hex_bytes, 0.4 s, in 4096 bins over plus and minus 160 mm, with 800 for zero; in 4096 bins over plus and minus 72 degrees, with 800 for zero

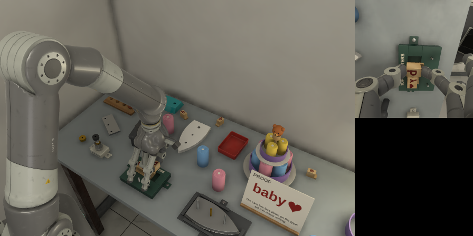R -124 896 692, -3 100 -5, -56 -6 -83, 22, tips 0 -24 175, 30 98 175, 0 21 177, -30 98 175. Base. Camera 996, -4 70 71, 100 5 0

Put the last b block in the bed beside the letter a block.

7F780783D7DC7FE800F3E800800800800800800800800800800800800800800800
